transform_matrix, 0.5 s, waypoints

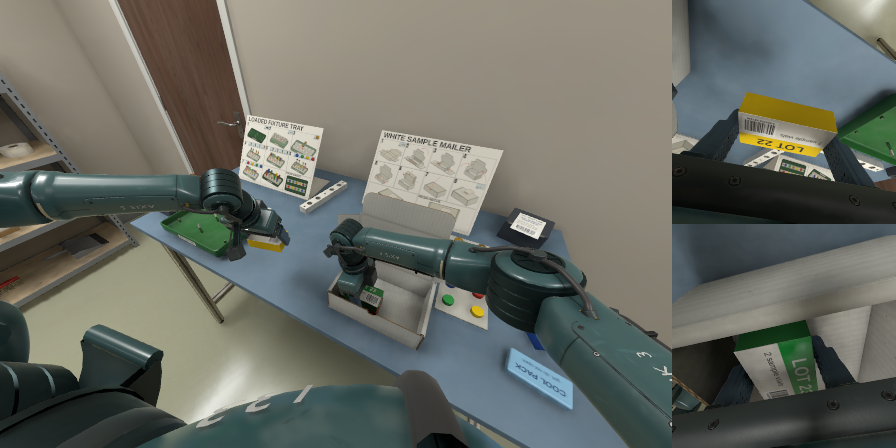R 441 56 23, -5 -26 -96, 98 -18 0, 59. L 448 315 165, 43 3 -90, -7 100 0, 86. Base. Head 18 40. Camera 110 26 555, 73 24 -65, 31 -95 0
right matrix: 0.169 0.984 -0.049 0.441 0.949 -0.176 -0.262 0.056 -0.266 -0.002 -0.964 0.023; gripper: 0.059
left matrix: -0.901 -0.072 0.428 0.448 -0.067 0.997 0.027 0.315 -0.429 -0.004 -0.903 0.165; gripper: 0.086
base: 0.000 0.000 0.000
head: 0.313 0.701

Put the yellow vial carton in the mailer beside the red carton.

right matrix: 0.168 0.985 -0.041 0.438 0.949 -0.173 -0.262 0.043 -0.265 0.005 -0.964 0.102
left matrix: -0.901 -0.072 0.428 0.448 -0.067 0.997 0.027 0.274 -0.429 -0.004 -0.903 0.160; gripper: 0.076
